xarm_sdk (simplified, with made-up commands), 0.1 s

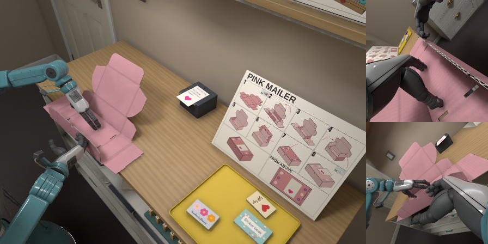R 385 -67 893, 15 98 -14, 95 -19 -25, 71, tips 15 4 125, 21 92 125, 4 88 125. L 516 28 835, 18 -1 -98, 1 100 -1, 96, tips 16 8 122, 21 -104 124, 4 -106 125. Base. Camera 240 -815 1630, 49 51 -71, 72 -69 0
right.set_servo_cartesian([385.1, -66.7, 892.9, -119.5, -73.6, 19.5])
right.set_gripper_position(629)
right.move_thumb(15.4, 4.0, 124.5)
right.move_index(21.0, 91.6, 125.3)
right.move_middle(4.4, 88.4, 125.1)
left.set_servo_cartesian([515.7, 28.1, 835.2, -179.6, 10.3, 179.7])
left.set_gripper_position(850)
left.move_thumb(16.0, 8.2, 122.5)
left.move_index(21.1, -104.2, 124.5)
left.move_middle(4.2, -106.4, 125.3)
base.move(0.0, 0.0, 0.0)

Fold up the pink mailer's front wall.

right.set_servo_cartesian([358.8, -84.5, 885.0, -110.9, -74.9, 11.0])
right.set_gripper_position(554)
right.move_thumb(15.4, 8.4, 124.2)
right.move_index(21.0, 86.3, 125.4)
right.move_middle(4.4, 84.8, 125.0)
left.set_servo_cartesian([514.8, 29.5, 825.9, -181.0, 9.9, 179.5])
left.set_gripper_position(847)
left.move_thumb(18.5, 7.6, 123.0)
left.move_index(21.0, -100.8, 125.0)
left.move_middle(5.1, -104.4, 126.5)
